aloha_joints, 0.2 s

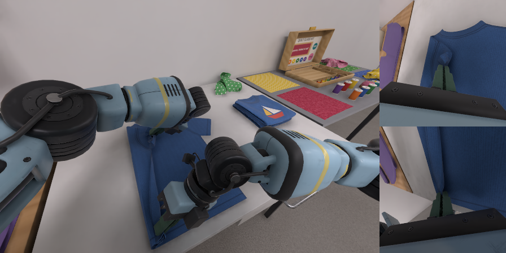R joints 114 26 -86 121 -82 56 -116, 343 60 804, -28 60 -75, 32 -67 -67, 5. L joints 135 -5 -119 54 82 -106 69, 640 133 812, 11 73 -68, 31 -67 -67, 3. Torso joints 264. Base. Head 0 40. Camera 241 0 1174, 77 0 -64, 0 -100 0
[2.349, -0.080, -2.084, 0.948, 1.439, -1.849, 1.199, 0.03, 1.991, 0.461, -1.497, 2.113, -1.439, 0.975, -2.027, 0.05, 0.264, 0.000, 0.000, 0.000, 0.001, 0.698]

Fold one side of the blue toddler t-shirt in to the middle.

[2.346, -0.083, -2.084, 0.938, 1.440, -1.851, 1.189, 0.20, 1.991, 0.462, -1.497, 2.113, -1.439, 0.975, -2.028, 0.18, 0.264, 0.000, 0.000, 0.000, 0.002, 0.697]
